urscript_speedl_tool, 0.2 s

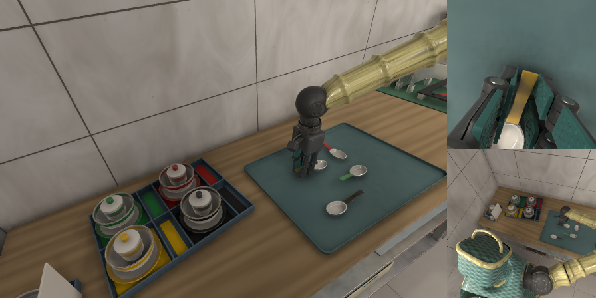R 204 527 570, -1 100 0, -38 0 92, 20. Base. Camera 559, -6 59 80, 99 11 0

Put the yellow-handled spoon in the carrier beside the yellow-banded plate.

speedl(in_tool([0.000, 0.000, 0.000, 0.00, 0.00, 0.00]), a=5)
rq_move(255)
set_base([0.000, 0.000, 0.00])
